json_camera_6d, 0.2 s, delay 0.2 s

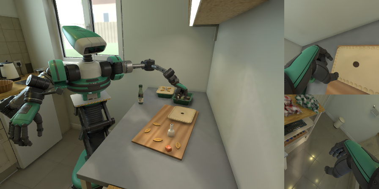R -424 171 563, 0 93 36, -10 36 -93, 40, tips 15 19 124, 21 74 125, 4 74 126, -12 75 122, -27 77 109. L 289 33 1071, 0 93 37, -98 7 -19, 27, tips 14 -18 124, 15 -75 126, 6 -44 74, -10 -40 66, -21 -39 60. Base. Camera 540, 0 -93 -36
{"right": {"position": [-0.424, 0.171, 0.563], "rotation": [0.995, 0.040, -0.097, -0.104, 0.356, -0.928], "gripper": 0.040, "thumb": [0.015, 0.019, 0.124], "index": [0.021, 0.074, 0.125], "middle": [0.004, 0.074, 0.126], "ring": [-0.012, 0.075, 0.122], "little": [-0.027, 0.077, 0.109]}, "left": {"position": [0.289, 0.033, 1.071], "rotation": [0.205, 0.363, -0.909, -0.979, 0.075, -0.191], "gripper": 0.027, "thumb": [0.014, -0.018, 0.124], "index": [0.015, -0.075, 0.126], "middle": [0.006, -0.044, 0.074], "ring": [-0.010, -0.040, 0.066], "little": [-0.021, -0.039, 0.060]}, "base": [0.000, 0.000, 0.000]}

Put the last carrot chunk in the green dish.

{"right": {"position": [-0.424, 0.172, 0.562], "rotation": [0.995, 0.040, -0.097, -0.104, 0.357, -0.928], "gripper": 0.040, "thumb": [0.015, 0.019, 0.124], "index": [0.021, 0.074, 0.126], "middle": [0.004, 0.074, 0.126], "ring": [-0.012, 0.075, 0.121], "little": [-0.028, 0.077, 0.109]}, "left": {"position": [0.255, 0.069, 0.988], "rotation": [-0.079, 0.361, -0.929, -0.997, -0.031, 0.073], "gripper": 0.026, "thumb": [0.015, -0.018, 0.125], "index": [0.015, -0.075, 0.126], "middle": [0.006, -0.044, 0.074], "ring": [-0.010, -0.040, 0.066], "little": [-0.021, -0.039, 0.059]}, "base": [0.000, 0.000, 0.000]}
